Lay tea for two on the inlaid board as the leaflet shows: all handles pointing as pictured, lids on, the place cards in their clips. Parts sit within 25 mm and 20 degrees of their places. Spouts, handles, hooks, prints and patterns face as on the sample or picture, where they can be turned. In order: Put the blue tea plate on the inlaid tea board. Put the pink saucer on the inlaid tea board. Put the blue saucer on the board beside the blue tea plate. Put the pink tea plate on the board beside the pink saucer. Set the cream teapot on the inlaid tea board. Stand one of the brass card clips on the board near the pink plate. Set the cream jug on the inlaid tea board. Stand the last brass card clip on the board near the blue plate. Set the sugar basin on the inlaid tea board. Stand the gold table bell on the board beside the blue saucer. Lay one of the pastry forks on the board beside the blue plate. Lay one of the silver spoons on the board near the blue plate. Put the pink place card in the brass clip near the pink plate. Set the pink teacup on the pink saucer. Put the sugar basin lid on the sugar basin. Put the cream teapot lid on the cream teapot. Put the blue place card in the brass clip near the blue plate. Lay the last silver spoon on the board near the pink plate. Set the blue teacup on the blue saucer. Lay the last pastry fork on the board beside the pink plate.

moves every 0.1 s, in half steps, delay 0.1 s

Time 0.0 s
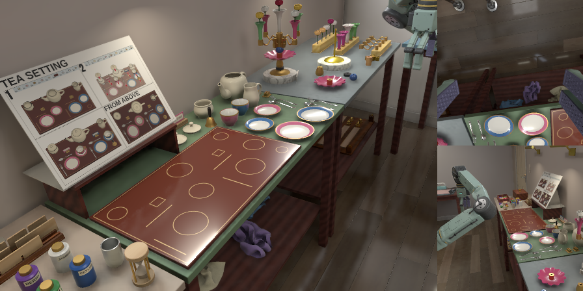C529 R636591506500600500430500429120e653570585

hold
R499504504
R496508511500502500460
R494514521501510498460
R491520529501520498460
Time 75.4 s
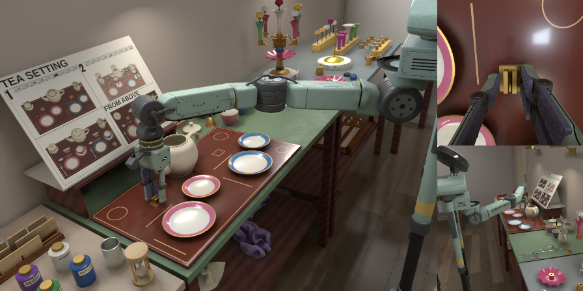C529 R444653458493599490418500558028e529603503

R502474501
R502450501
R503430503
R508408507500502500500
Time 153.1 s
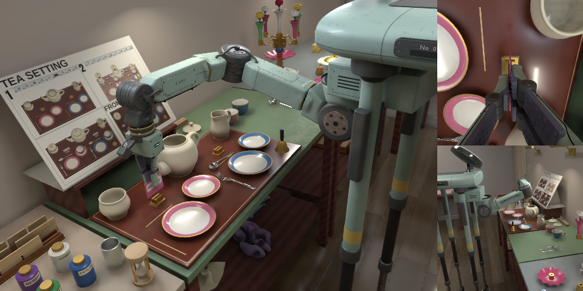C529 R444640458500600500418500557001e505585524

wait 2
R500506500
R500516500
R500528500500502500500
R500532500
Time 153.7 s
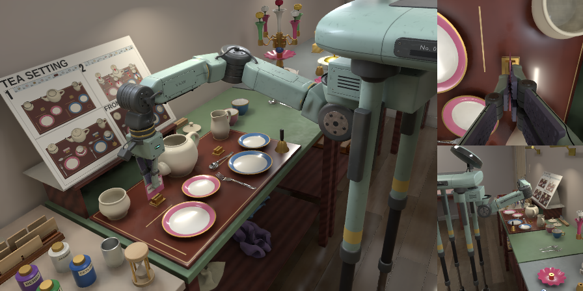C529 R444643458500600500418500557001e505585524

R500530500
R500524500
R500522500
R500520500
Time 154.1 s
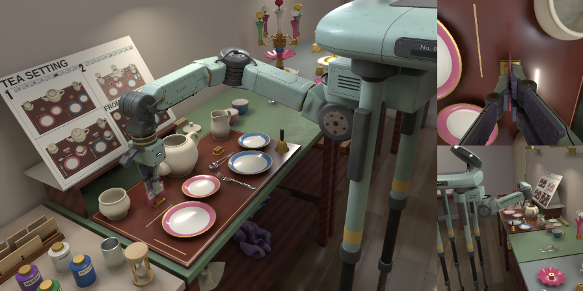C529 R444647458499600500418500558001e504588525

R500518500
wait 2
R499518502498500499512
hold
R500514500
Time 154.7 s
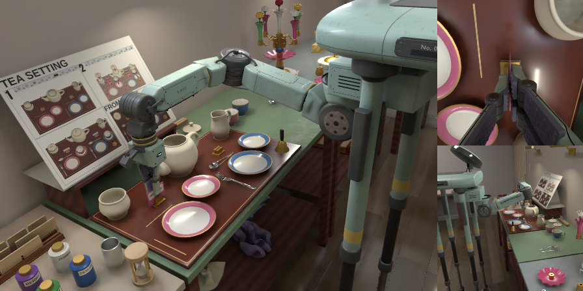C529 R444648458499600500418500558003e504588525

hold
hold
hold
hold
hold
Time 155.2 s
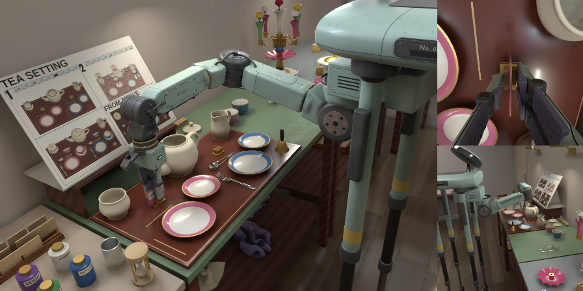C529 R444650458500600499418500558018e504589526

hold
R500490500
R500476500
R500454500
R500434500
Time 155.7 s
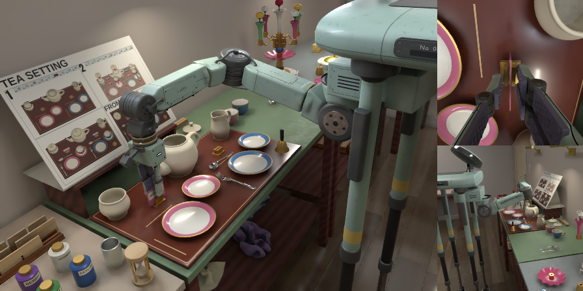C529 R444646458499600499418500558018e504588525

R500410500
R501398503501500498540
R506398513501500498540
R513406527500498500540
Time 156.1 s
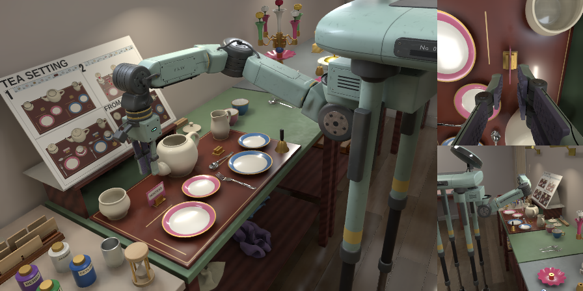C529 R444627458500600499418500558022e506580523

R524430550500498500540
R532454572500498500540
R538482590500498500540
R543500598501498498540
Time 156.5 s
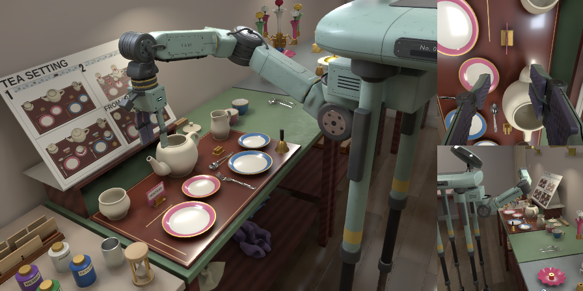C529 R449613470499600499418500557055e513574528

R544510601501498498532
R544512601
R544512601
R544512603
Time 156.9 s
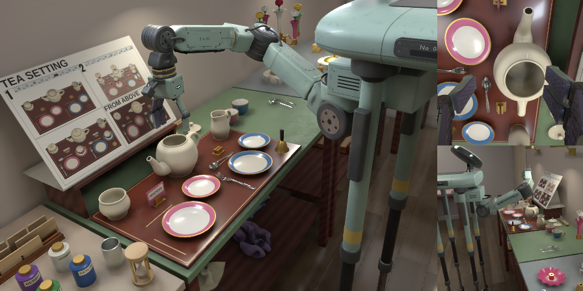C529 R459615492499600499417500556090e528576542

R544510601501498498500
R544512601
R544512601
R545512599502498501500
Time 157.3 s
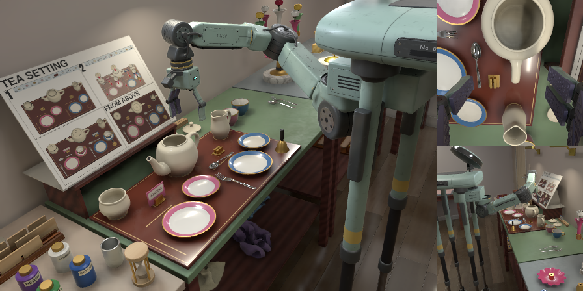C529 R468618513500600499416500555091e544580553

R545510599
R544510601501498498500e577498517
R544510601e573494511
R545510599
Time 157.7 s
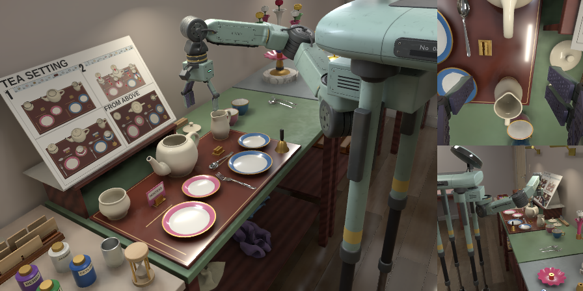C529 R478620535500600499416500554092e560583559

R543512598502498501500
R544512601e561502504
R546512604e559488497
R543514598500498500500e548498499
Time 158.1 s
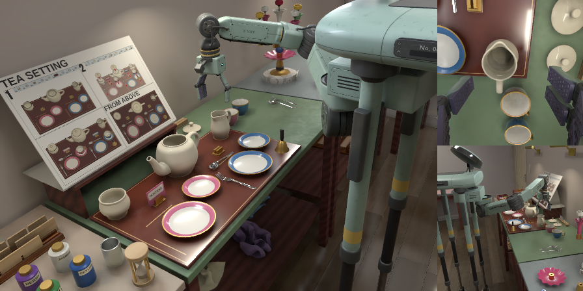C529 R488622556499600500415500553092e574585561

R542528596e539516504
R538544585
R528560560
R516566536
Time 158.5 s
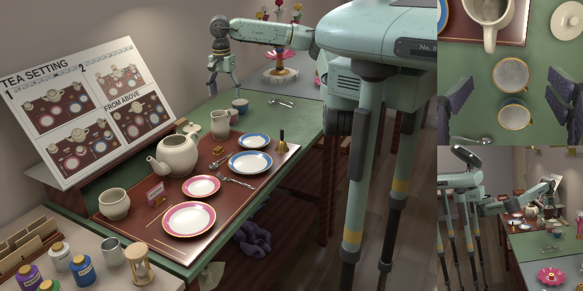C529 R496629575499600499415500552091e583587562

R506556517503498499500
R502534505
R500516500
hold
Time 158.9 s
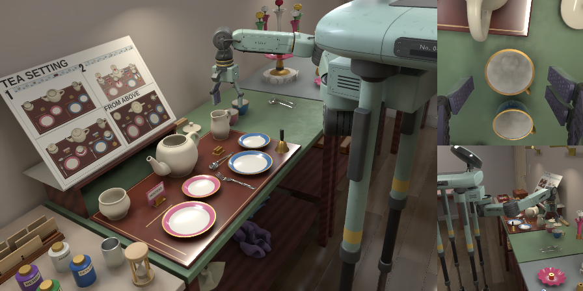C529 R498640578500600500414500551092e585593563

hold
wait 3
R500498500
hold
hold
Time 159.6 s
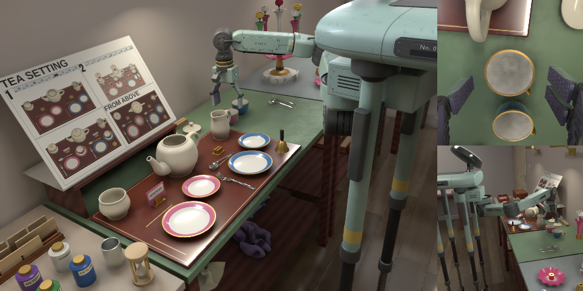C529 R497640578500600500414500551092e585593563

hold
R500506500500502500500
R501516498500506500500
R501528498500510500500
R500534500500512500500
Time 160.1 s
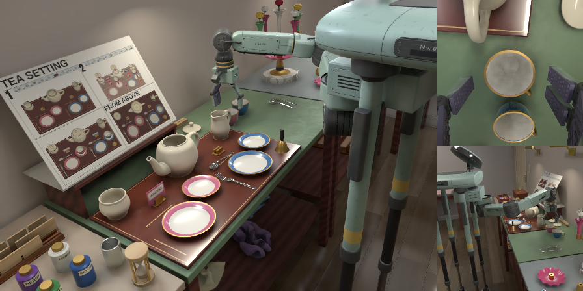C529 R498641578500600500415500553091e586594563

R502536501
R500532500
R500524500
R500520500
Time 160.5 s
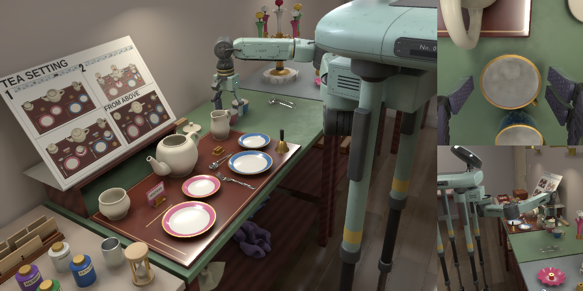C529 R498648578500600500418500557092e586597564

hold
R500504500
hold
R500500500500502500473
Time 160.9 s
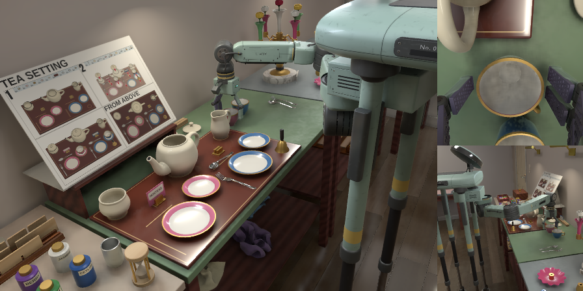C529 R498651578500600500418500557092e586598564

hold
hold
hold
hold
